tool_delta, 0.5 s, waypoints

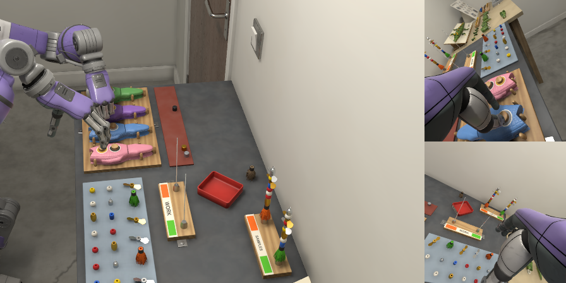R -245 786 929, 0 100 0, 100 0 -7, 96, tips 15 -12 123, 21 106 124, 4 106 125, -13 107 122. L -269 1009 1267, 0 100 0, -44 0 90, 3, tips 15 -34 124, 16 -60 125, 6 -43 71, -10 -40 63. Base. Camera 1088, 4 65 76, 100 -6 0

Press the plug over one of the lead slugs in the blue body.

L478494503500500500511t500507500i500493500m500500504r500500503 B500500500
